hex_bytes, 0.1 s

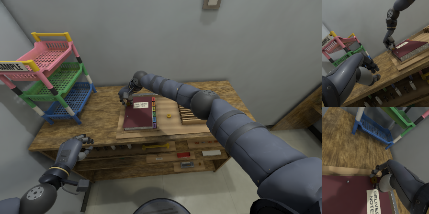R -188 548 512, 0 100 0, -91 0 42, 2, tips 3 34 124, 28 56 125, 7 45 70, -10 42 61, -22 40 55. L -292 510 241, 7 82 57, 7 56 -82, 8, tips 15 -35 124, 21 -58 126, 4 -58 125, -12 -59 122, -28 -61 109. Base. Head -8 48. Camera 612, 0 75 66, 100 0 0

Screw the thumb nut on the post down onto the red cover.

800800800800800800FFF8108027F67F38027FD800800800800800800800800800800800800800800800EA5800800800800800800800800800800800800800800800800800800800800
